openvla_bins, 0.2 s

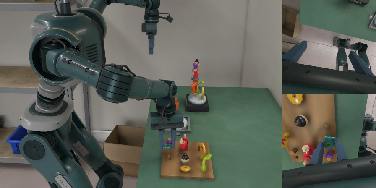R 94 177 1326, 6 92 38, -100 8 -2, 29. L 50 -214 1756, 1 93 37, -8 37 -93, 110. Base. Camera 702, -1 -93 -37

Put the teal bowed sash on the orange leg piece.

131 109 139 133 152 136 0 128 128 128 128 128 128 255 128 128 128
